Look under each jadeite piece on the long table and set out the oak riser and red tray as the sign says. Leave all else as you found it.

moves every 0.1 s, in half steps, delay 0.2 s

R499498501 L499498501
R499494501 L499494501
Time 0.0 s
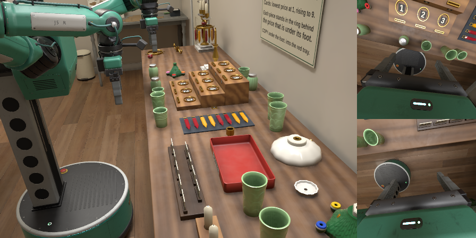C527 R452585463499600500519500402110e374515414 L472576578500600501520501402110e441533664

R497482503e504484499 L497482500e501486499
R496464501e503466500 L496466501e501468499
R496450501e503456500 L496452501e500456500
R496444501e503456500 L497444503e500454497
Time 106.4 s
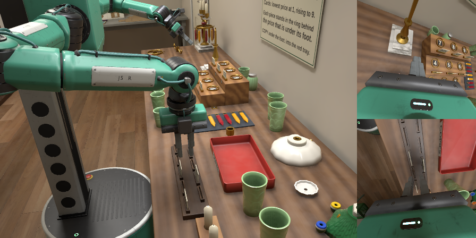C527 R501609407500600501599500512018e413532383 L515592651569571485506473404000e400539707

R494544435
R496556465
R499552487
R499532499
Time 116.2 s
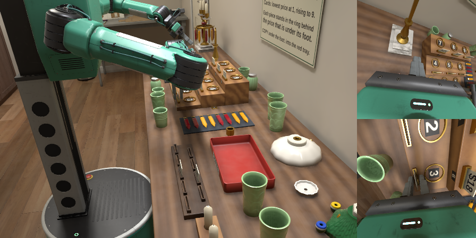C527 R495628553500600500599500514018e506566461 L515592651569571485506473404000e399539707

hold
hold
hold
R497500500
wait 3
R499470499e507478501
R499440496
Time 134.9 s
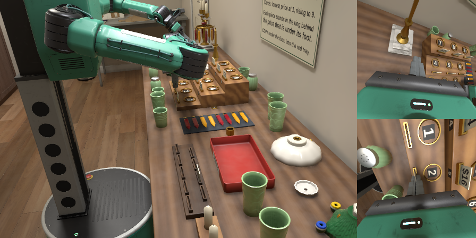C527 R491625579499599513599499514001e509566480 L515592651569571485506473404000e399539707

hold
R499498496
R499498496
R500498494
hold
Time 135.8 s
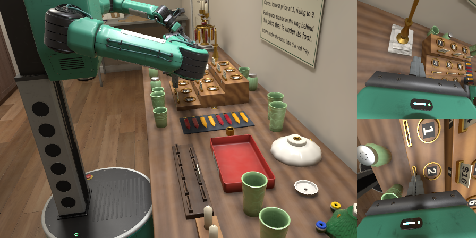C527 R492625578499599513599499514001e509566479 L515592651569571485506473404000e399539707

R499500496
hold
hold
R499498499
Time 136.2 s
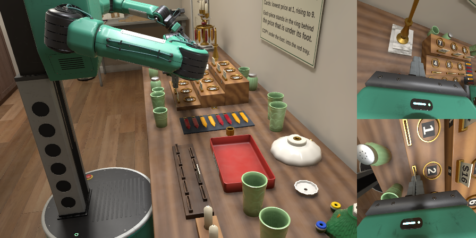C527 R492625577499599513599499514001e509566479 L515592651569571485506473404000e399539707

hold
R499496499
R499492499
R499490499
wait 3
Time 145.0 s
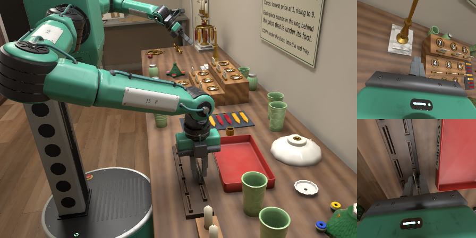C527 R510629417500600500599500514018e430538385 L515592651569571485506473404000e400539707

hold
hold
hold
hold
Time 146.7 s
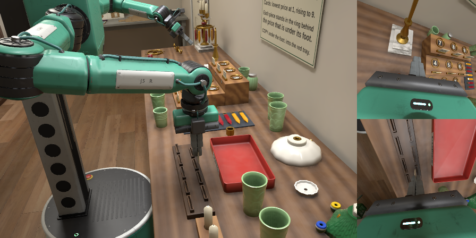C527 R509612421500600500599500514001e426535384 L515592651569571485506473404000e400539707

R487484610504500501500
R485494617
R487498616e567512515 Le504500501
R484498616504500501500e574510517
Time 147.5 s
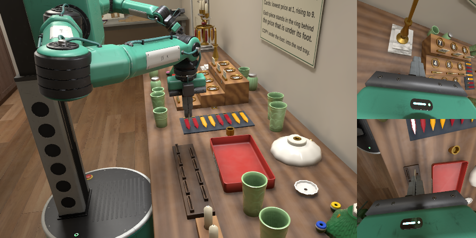C527 R504605465499600504599500514001e446540389 L515592651569571485506473404000e400539707

R485498615506500500500e594512553
R485498615
R487498616503500500500
R485500617504500501500
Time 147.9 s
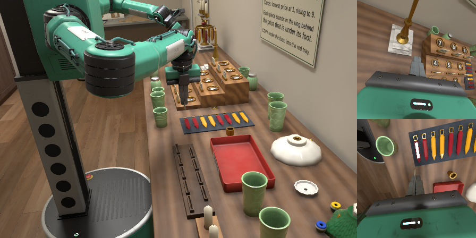C527 R501605490499600506599500513001e465543398 L516592651569571485506473404000e399539707

R485498615
R485498615506500500500
R485498615e578512600
R484498616e574510604
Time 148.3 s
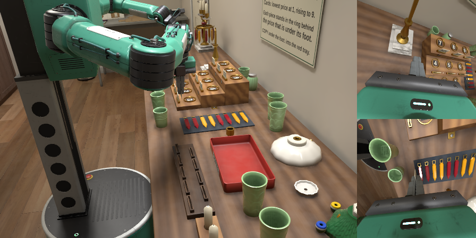C527 R498605514499600508599500513001e486547415 L516592651569571485506473404000e399539707

R484496616503500500500e567510611
R485498615504500501500e556514611
R487498613506500500500
R485498615506500500500
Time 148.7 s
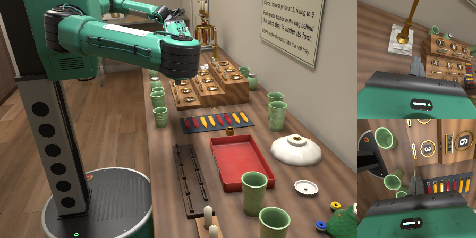C527 R495605542498599510599500513001e504550443 L515592651569571485506473404000e399539707

R484498613
R485496615504500501500
R485496615506500500500
R485498615e511502609
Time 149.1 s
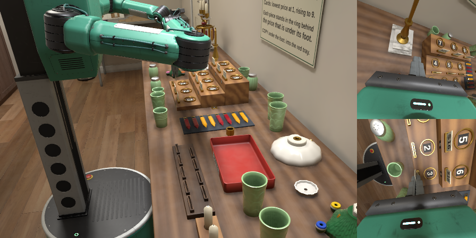C527 R493605563498599512599500513001e510552461 L515592651569571485506473404000e399539707

R485500612504500499500
R487504610
R486512605504500501500
R488526584
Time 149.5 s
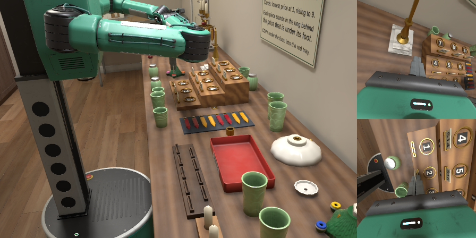C527 R490605587498599515599500513001e512553486 L515592651569571485506473404000e399539707

R493540555
R497552531
R497554517
R497554506
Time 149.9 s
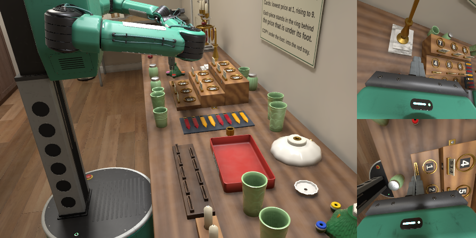C527 R488612603497599516599501513001e509557503 L515592651569571485506473404000e399539707

R499548501e494522500
R499532499501500499500
hold
hold
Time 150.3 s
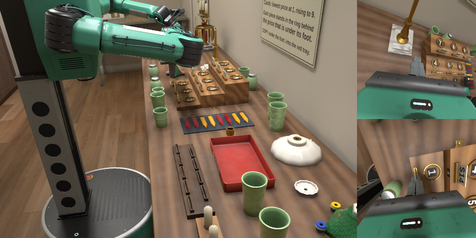C527 R488623605497599516599501513001e507563505 L515592651569571485506473404000e399539707

hold
hold
R499498496
R500498494
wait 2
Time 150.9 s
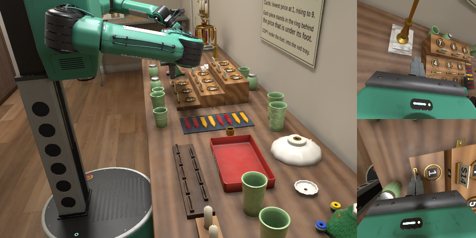C527 R488623605498599517599500513001e507563505 L515592651569571485506473404000e399539707

hold
R499500499
R499504499
R500508497
R500510497
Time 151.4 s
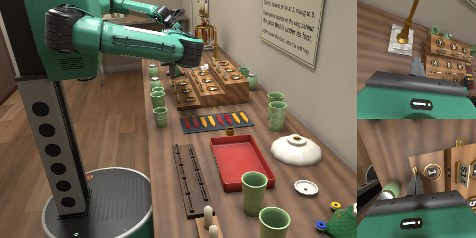C527 R488623605498599517599500513001e507564504 L515592651569571485506473404000e399539707

R499508496
R499506493
R499510493497500500500
R499514493487500499500
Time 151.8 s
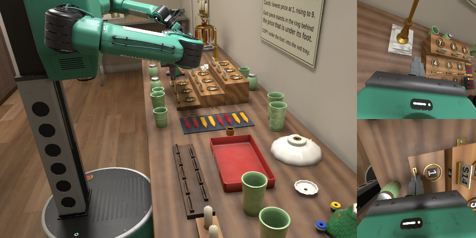C527 R488625605498599517599500513001e507564504 L515592651569571485506473404000e399539707

R499498499500500500500
R500498497507500501500
hold
R497498497
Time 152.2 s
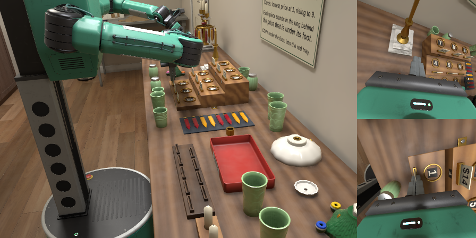C527 R488625605498599516599500514001e507564506 L515592651569571485506473404000e400539707

hold
hold
R499496499
hold
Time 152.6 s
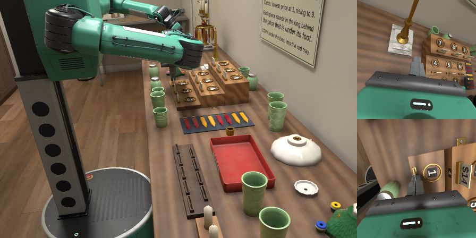C527 R488625605498599517599500514001e507565504 L515592651569571485506473404000e399539707

R499494499
hold
hold
hold
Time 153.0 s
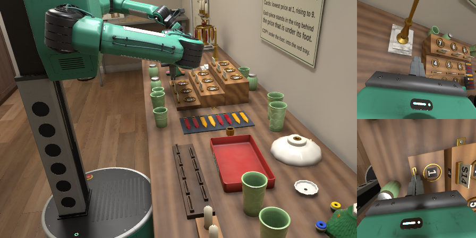C527 R488624605498599517599500514001e507564504 L515592651569571485506473404000e399539707

hold
R499498496
hold
R499500496
R499500496
R500498494
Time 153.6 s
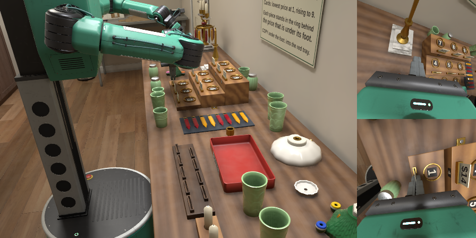C527 R488624604498599517599500514001e507564504 L515592651569571485506473404000e399539707

hold
R499498496
R499498496
hold
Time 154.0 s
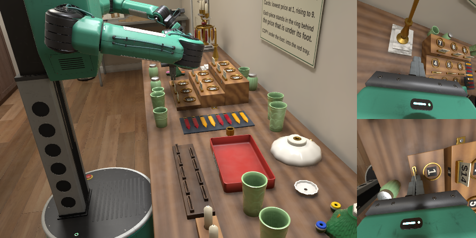C527 R488624604498599517599500514001e507564503 L515592651569571485506473404000e399539707

R499498496
R499498496
hold
R499498496
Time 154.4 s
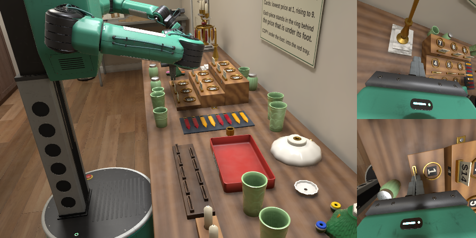C527 R488624603498599517599500514001e507564503 L515592651569571485506473404000e399539707

hold
R500498494
hold
hold
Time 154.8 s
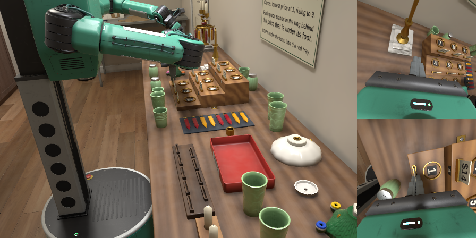C527 R488624603498599517599500514001e507564502 L515592651569571485506473404000e399539707

hold
R497498503
R497498506
R494498509
R496500507
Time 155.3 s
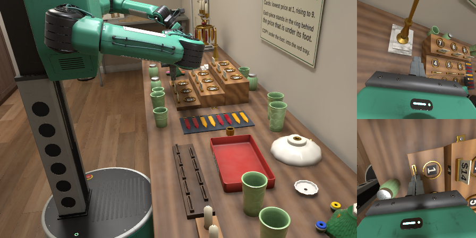C527 R488624603498599517599500514001e507564502 L515592651569571485506473404000e399539707

R497504503
R499508499
R499508496
R499510493497500500500
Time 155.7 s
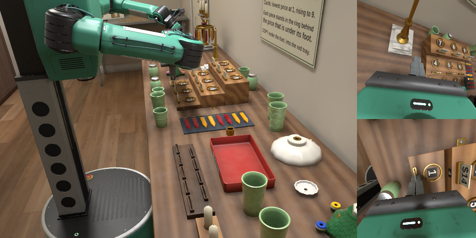C527 R488625605498599517599500514001e507565504 L515592651569571485506473404000e399539707

R499512493490500499500
R499498499500500500500
hold
R500498497
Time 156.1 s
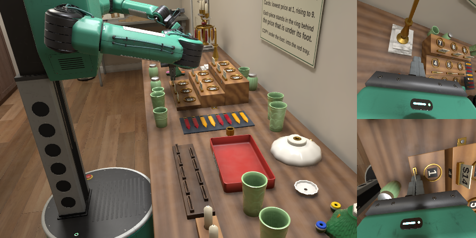C527 R488625605498599515599500514001e507564505 L515592651569571485506473404000e399539707

hold
hold
hold
R499496499
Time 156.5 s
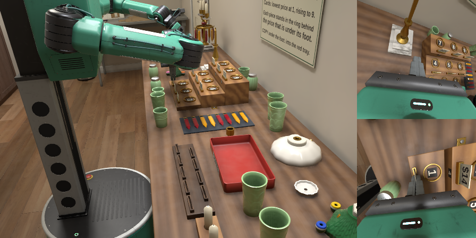C527 R488625605498599517599500514001e507565504 L516592651569571485506473404000e400539707

hold
R499494499
hold
hold
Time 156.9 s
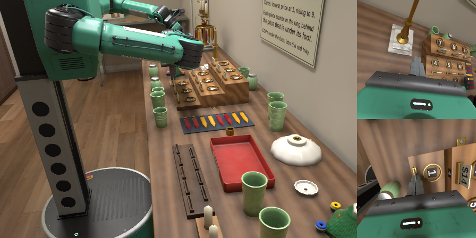C527 R488625605498599516599500514001e507565504 L515592651569571485506473404000e399539707

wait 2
R499500496
hold
R499498496
R499498496
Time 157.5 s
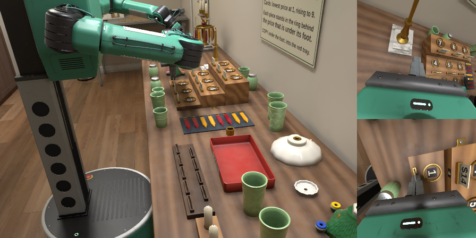C527 R488624605498599517599500514001e507565504 L515592651569571485506473404000e399539707

R499498496
R499498496
R499498496
hold
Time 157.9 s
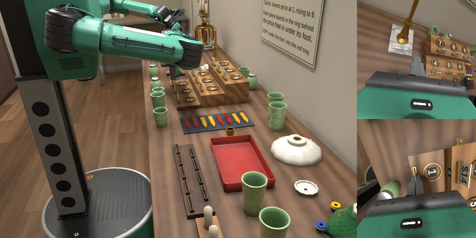C527 R488624604498599517599500514001e507565504 L515592651569571485506473404000e399539707

R499498496
R500498494
hold
hold
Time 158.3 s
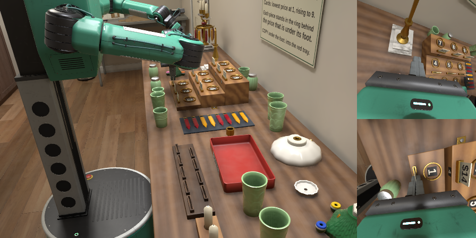C527 R488624604498599517599500514001e507565503 L515592651569571485506473404000e399539707

R499498496
hold
R499498496
hold
R500498497
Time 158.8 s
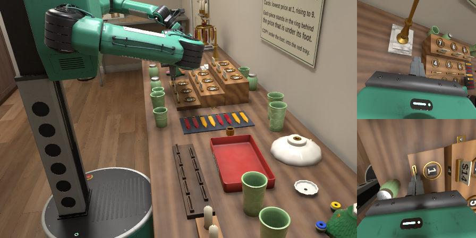C527 R488624603498599517599500514001e507565502 L515592651569571485506473404000e399539707

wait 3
R499494499
R499492499
hold
hold
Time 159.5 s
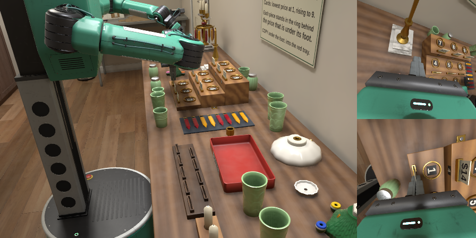C527 R488624603498599517599500514001e507565502 L515592651569571485506473404000e399539707

hold
R497498500
R494498506
R494500509
R494502509
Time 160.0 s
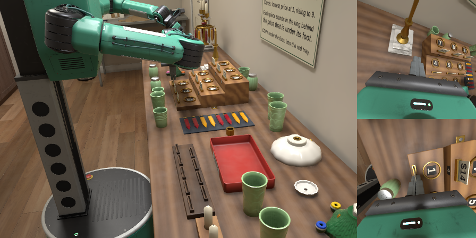C527 R488623603498599517599500514001e507564503 L515592651569571485506473404000e399539707

R494504506
R496506501
R499508496
R499506493
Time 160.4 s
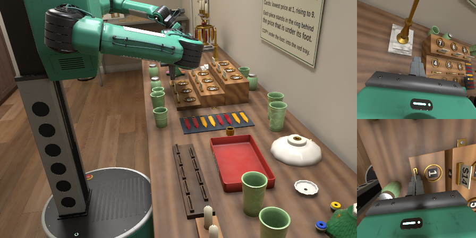C527 R487624605498599516599500514001e507565505 L515592651569571485506473404000e399539707

R500506494497500500500
R499506499490500499500
R497508500483500497500
R499506501480500497500
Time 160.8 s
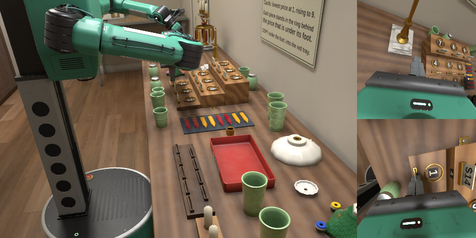C527 R487626604498599515599500514001e507566504 L515592651569571485506473404000e399539707

R499506501480500497500
R497504500486500497500
hold
hold
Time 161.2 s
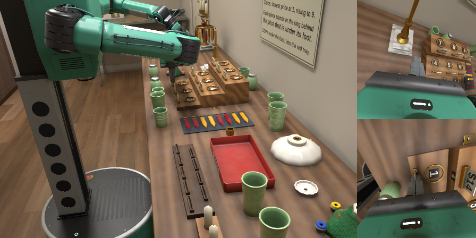C527 R487628605500600501599500514001e505564512 L515592651569571485506473404000e399539707

R499498499500500500517
hold
R499498499
hold
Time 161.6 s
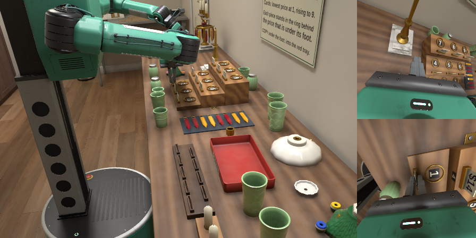C527 R487628605500600499599500514017e504563514 L515592651569571485506473404000e399539707

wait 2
R499470499 L517502480501500504540
R499440496503500500500 L538506462504500510540
R504418487506504500500e515458484 L558510442506500514540
R510416479507510499500e518456473 L569512433506500517540
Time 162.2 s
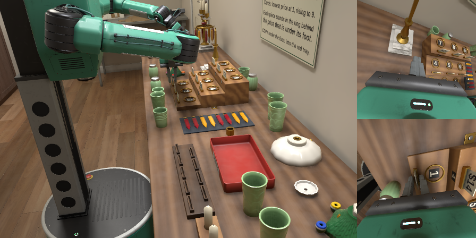C527 R487626605500600499599500514018e505562514 L517592650568572485507473404006e402540707

R520424463514518497500 L572512427506500517524
R525442449520524497482 L572510427507500518500
R529460439524528496500 L572510427507500518500
R531474438524530496500 L573512429507500518500
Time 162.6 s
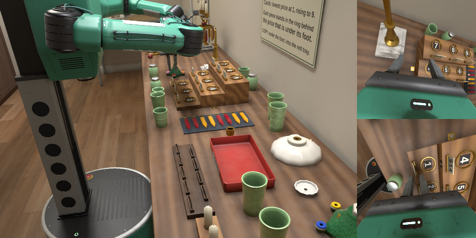C527 R490610601501600506600498507018e509554507 L530595638559579488509478403070e426542702

R532486439524530496500 L570512432506500517500e613498431
R532488439524530496500 L570512432506500517500e608492424
R532488436524530496500 L572512430507500516500e604494417
R532488436525530497500e487518400 L570514429509500517500e598502409
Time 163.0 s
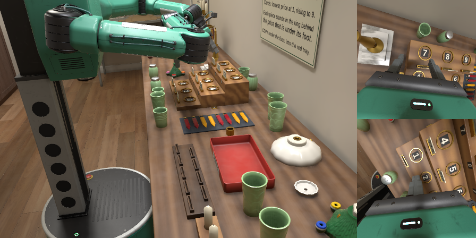C527 R497604589507597522599496485000e511556486 L546598623548587491512484402070e452542690

R534484438525530497500 L570510429507500518500
R534486438524530496500 L570512432506500517500
R535488436524530496500 L570518432506500517500
R535486436525530494500 L570522432506500517500
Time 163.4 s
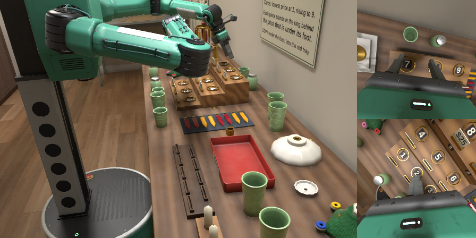C527 R504601576516592537593498463000e509559464 L562601609536593496513490401070e472541671

R534486435525532494500 L569526433509500517500
R534486435524530496500 L563528439507500516500
R535486436524530496500 L545534454504500510500
R535486436524530496500 L525536474503500506500
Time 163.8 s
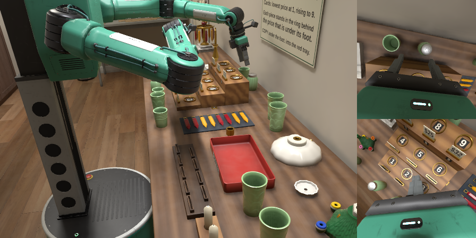C527 R511599563529583548582504443000e501564445 L577606595523597500514497401070e488543646

R534484438524530496500e447510425 L508524494
R534484438525530494500e444506428
R535484436525532494500
R534486435524530496500 L499498501
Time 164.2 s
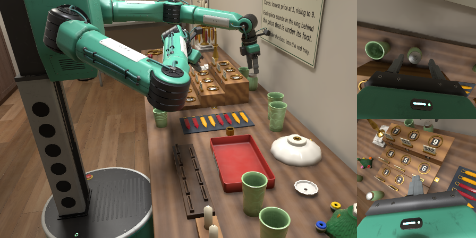C527 R519596549542573554568514428000e491567428 L584613588517599502514500401070e493547629

R535486433524530496500
R535484436524530496500
R531484440523528494500
R525486449518524496500
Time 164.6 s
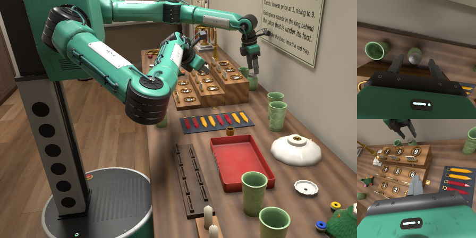C527 R527593535556562555552526418000e479568414 L584613588517598503514500401070e493547629

R514492469511516497500
hold
hold
R500498503
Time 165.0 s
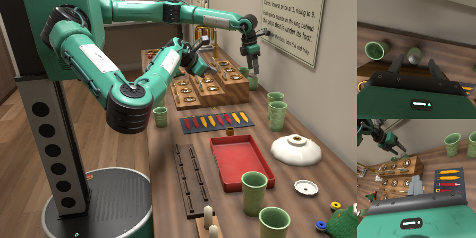C527 R532591525567553552538536415000e470569407 L584613588517598503514500401070e493547629

R499498501
hold
R497498503
L496496504
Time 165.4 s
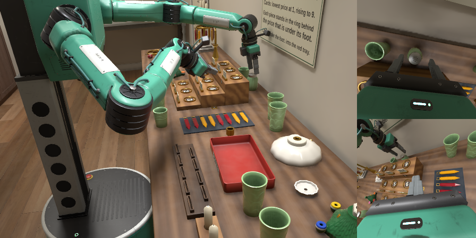C527 R533591525567553552538536415000e470569407 L585613588517598503514500401070e493547629

R499500504
R497500503
hold
hold
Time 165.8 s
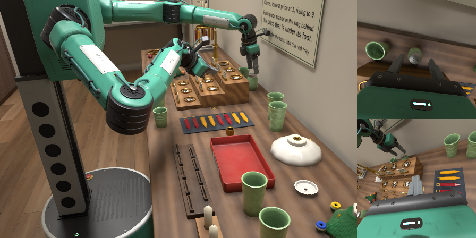C527 R533591525567553552538536415000e470570408 L584613588517598503514500401070e493547630

L501522504
L504546507
L501562507
L499564504
L497560503
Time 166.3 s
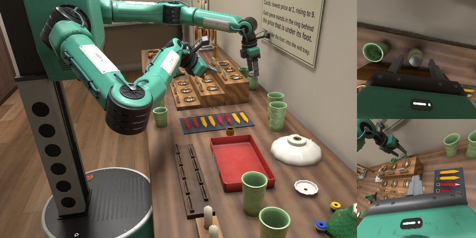C527 R533591525567553552538536415000e470570408 L585618589517598502514500401070e493549628

L496552501
L497528500
hold
L499496501
